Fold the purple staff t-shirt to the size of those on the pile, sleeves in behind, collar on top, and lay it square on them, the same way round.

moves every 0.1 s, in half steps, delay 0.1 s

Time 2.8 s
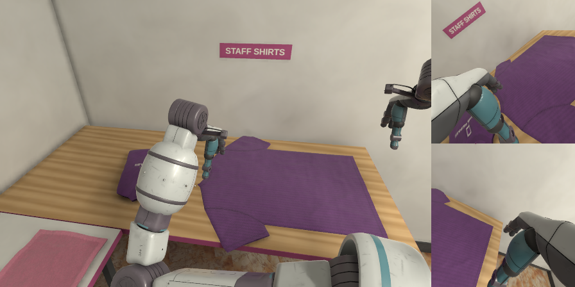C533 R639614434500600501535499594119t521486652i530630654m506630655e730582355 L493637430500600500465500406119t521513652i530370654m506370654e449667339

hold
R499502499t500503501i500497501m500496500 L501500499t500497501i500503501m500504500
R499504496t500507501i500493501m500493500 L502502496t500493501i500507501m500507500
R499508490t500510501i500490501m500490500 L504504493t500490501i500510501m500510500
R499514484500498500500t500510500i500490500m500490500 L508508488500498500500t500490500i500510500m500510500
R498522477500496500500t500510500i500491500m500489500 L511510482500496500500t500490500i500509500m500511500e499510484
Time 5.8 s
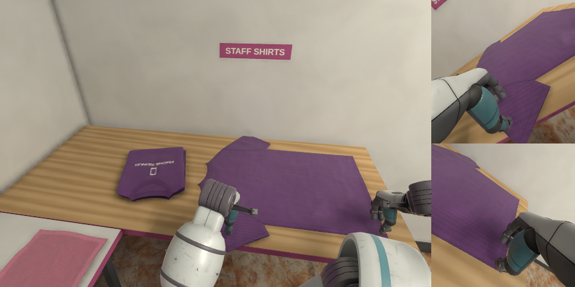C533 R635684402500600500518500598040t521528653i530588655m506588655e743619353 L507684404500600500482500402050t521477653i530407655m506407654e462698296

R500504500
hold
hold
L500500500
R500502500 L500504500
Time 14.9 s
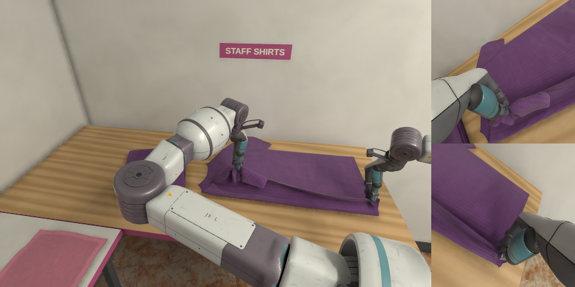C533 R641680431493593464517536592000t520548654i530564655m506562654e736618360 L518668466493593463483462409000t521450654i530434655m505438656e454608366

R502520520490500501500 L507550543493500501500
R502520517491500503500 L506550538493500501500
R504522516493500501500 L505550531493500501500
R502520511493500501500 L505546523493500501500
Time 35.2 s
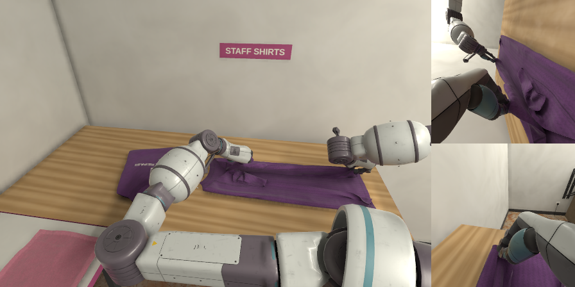C533 R644681473514581557598497480000t519552653i530561654m504563654e699600399 L522671477519564575402503522000t521448653i531433656m506445651e443643341

R497518491507500499500 L498540483504500499500
R497516494 L498532489504500499500e499508482
R500512497503500500500 L499522493503500500500
R501508499 L499514496
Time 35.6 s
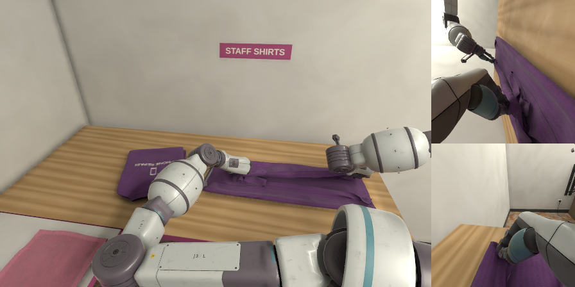C533 R643685472515579560598497480000t519552653i530561654m504563654e699603399 L522679474519561577402504522000t521448653i531433656m506445651e442646337

hold
R500502500501500499500
R500502500
hold
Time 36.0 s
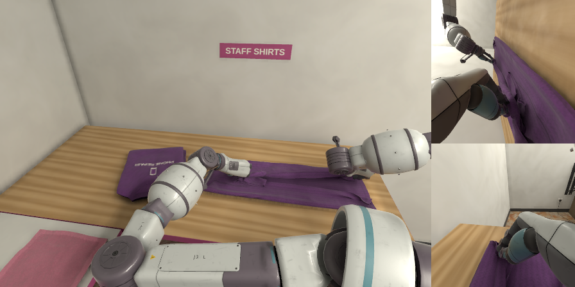C533 R643685472515578561598497480000t519552653i530561654m504563654e699603399 L522680473519561577402503522000t521448653i531433656m506445651e443646337

hold
hold
R501498501499500501500 L500496503
R501494504 L501490507
R503488509497500500500 L502478517497500500500
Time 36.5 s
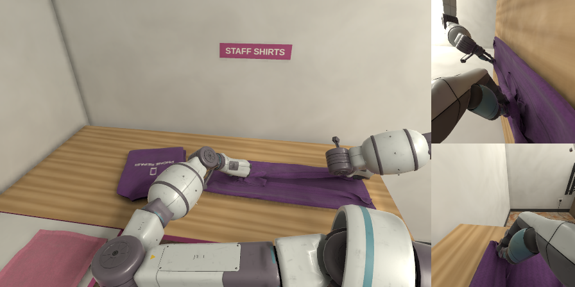C533 R643685472514578561598497480000t519552653i530561654m504563654e699602399 L522680474519561577402503522000t521448653i531433656m506445651e443645337

R502484514494500500500 L503468524496500501500
R504478519493500501500 L506458536496500501500
R505476523491500503500 L508454544493500501500
R505474528491500503500 L509452554493500501500
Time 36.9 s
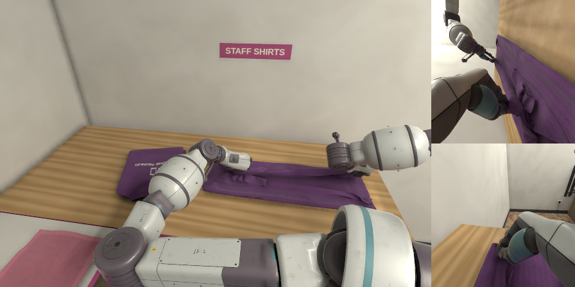C533 R644682474514581558598497480000t519552653i530561654m504563654e699600399 L523673479519563575402503522000t521448653i531433656m506445651e443642346

R506476533490500501500 L512458560491500503500
R506480536489500502500 L512466566491500503500
R506484536489500502500 L510470570493500501500
R507490537489500502500 L512480571493500501500
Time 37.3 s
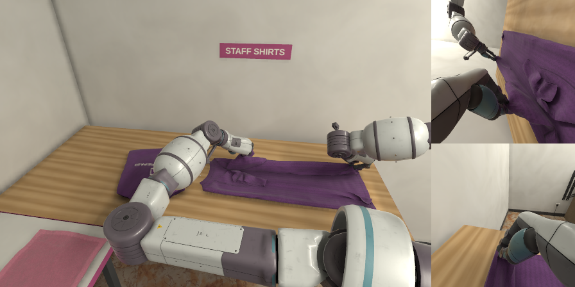C533 R645677481513585551598497480000t519552653i530561654m504563654e698599399 L525665492518568571402504522000t521448653i531433656m506445651e446634361

R506494538490500501500 L512490571491498503500
R506498538490500501500 L512498571491498503500t503482493i498518493
R506500536493498501500 L512502568493500501500t502484494i498517494
R505500531493498501500 L509502557496500501500
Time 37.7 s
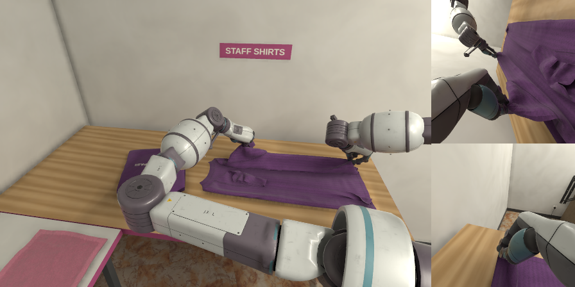C533 R647677488512589544598497480000t519552653i530561654m504563654e695600400 L527663506517572567402504521000t521448653i532433656m506445651e452624377

R503500524496500501500 L507502546496498501500t502482493i497518493
R504500516497500500500 L505500531t502484494i497517494
R503500509 L504502519
R501500504500500500500 L501502507500500500500
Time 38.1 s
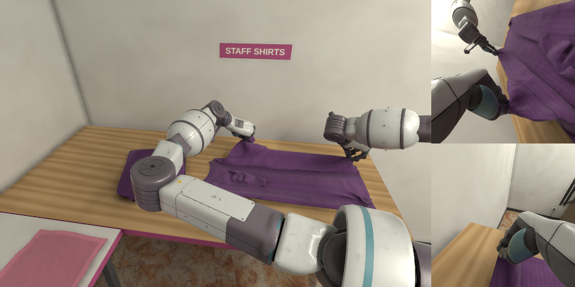C533 R647677492511590541598497481000t519552653i530561654m504563654e693601401 L529663514517574565402504521000t520448653i531433656m506445651e455620383

L500500503
hold
hold
hold
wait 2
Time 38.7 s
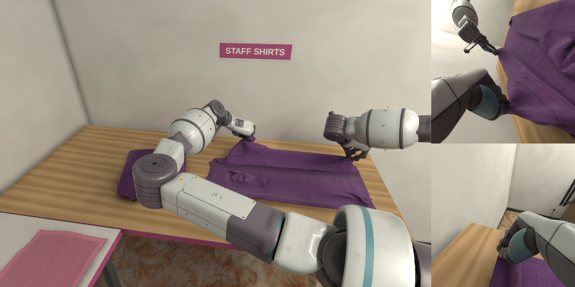C533 R647677493511590541598497481000t519552653i530561654m504563654e693601401 L529663515517574565402504521000t520448653i530432656m506445651e456620384

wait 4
R501500504497500500500 L500500506499500501500
R503500509496500501500 L502500514e508498517
R502502514493500501500 L507502529496500501500e519490535
R503504521493500501500 L510504543493500501500e528484548
R503502530490500501500 L514504556490500501500
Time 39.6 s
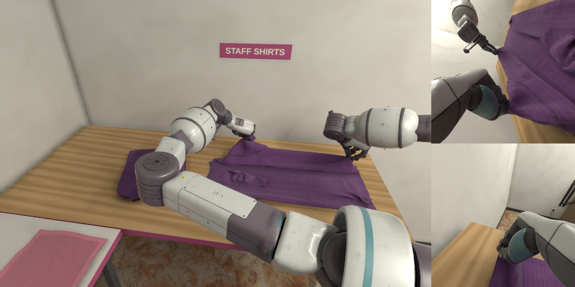C533 R648677495510592538598497481000t519552653i530561654m504563654e691602402 L530663519517576563402504521000t520448653i530432656m506445651e460618390

R506506533489500502500e477522510 L512512560489500502500
R504508534489500502500e481542512 L512514563489500502500
R504510534489500502500e481552512 L512516563489500502500
R505512531487500501500e477552510 L512520563491500503500
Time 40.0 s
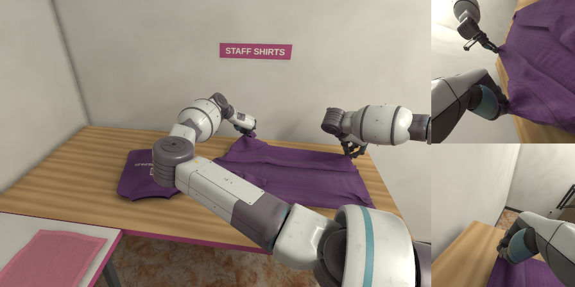C533 R649678501509595530598497481000t519552653i530561654m504563654e686610404 L533665531516581557402505521000t520448653i530432656m506445651e471613404

R505512531489500502500e474548510 L512522560491500503500
R503514527490498501500e471540510 L509526551491498503500
R503514524493500501500e473530506 L510524543491498503500
R502508517494500500500e479520503 L506518530
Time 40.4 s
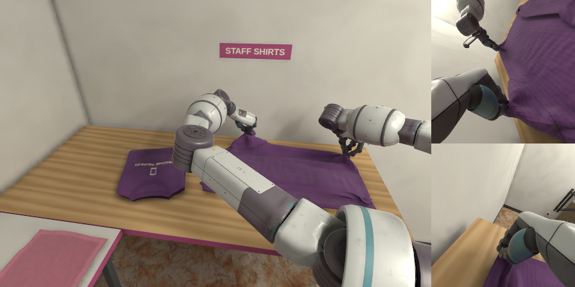C533 R650681507507597521598497481000t519552653i530561654m504563654e681618406 L535670542515585551402505521000t520448653i530432656m506445651e483613416

R501506510e486510502 L504512519499500501500
Re496504501
L500500503500500500500
hold
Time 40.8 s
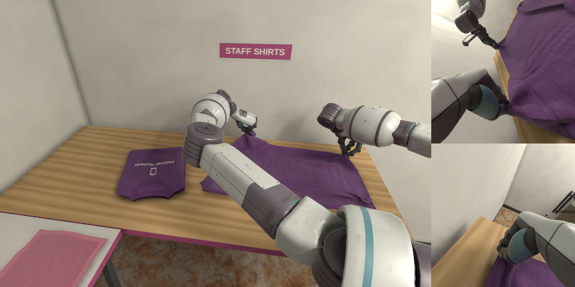C533 R650682509507598520598496481000t519552653i530561654m504563654e679619407 L536672545514586550402504521000t520448653i530432656m506445651e486614419

hold
hold
hold
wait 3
L500498497
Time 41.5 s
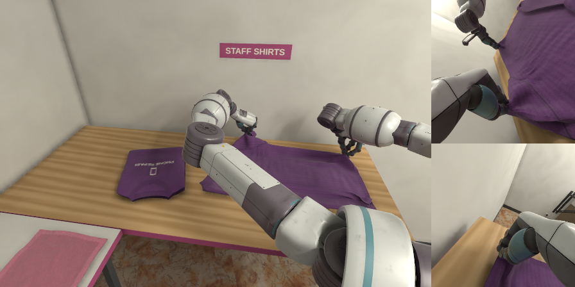C533 R650682508507598520598496481000t519552653i530561654m504563654e679619407 L536673545514586550402504521000t520448653i530432656m506445651e486614419

R500498497 L499496493
R499496493503500500500 L498492486501500499500
R498494489506500500500 L495490480503500500500
R498494483507500499500 L493486471504500499500
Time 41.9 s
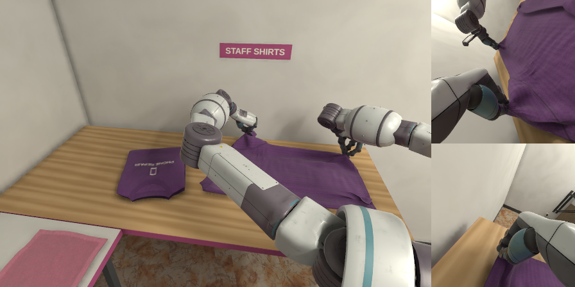C533 R650682508507597521598497481000t519552653i530561654m504563654e680619406 L536672543515585550402505521000t520448653i530432656m506445651e484614417

R498492480507500499500 L494484464504500499500
R497492476509500497500 L492484456504500499500
R495492474510500499500 L491484449507500499500
R495496469511500498500e534482490 L488488443507500499500
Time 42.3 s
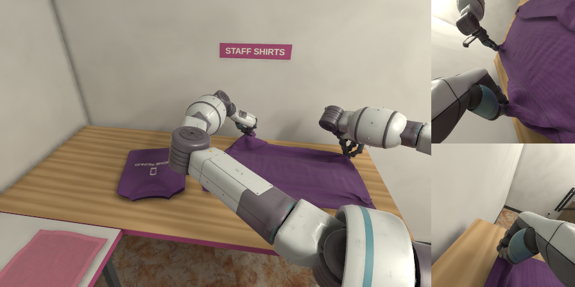C533 R649680504509596527598496481000t519552653i530561654m504563654e685617405 L534669536515583553402504520000t520448653i530432656m506445651e476613410

R496498466513500499500e533468488 L487494439509500497500
R494500464514500498500e530470488 L485498434510502496500
R496498463514500498500e529478490 L485500432511502498500
R494502462514500498500e526490492 L487500433511500498500t503480493i499519493m500501500
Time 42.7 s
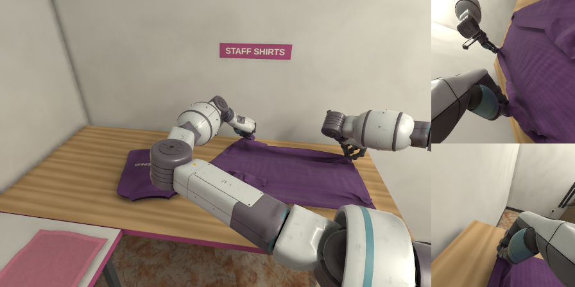C533 R648680496510592538598497481000t519552653i530561654m504563654e693612403 L531668522516579560402504521000t520448653i530432656m506445651e462617393

R494500464514500498500e526498492 L490502436511500498500t503481493
R496504466514500498500e520500495 L488506440511500498500t503484494i498517494m500500501
R494508467513500499500 L488512443511502498500
R497510470511500498500 L488522446510502496500t502482494i497518494
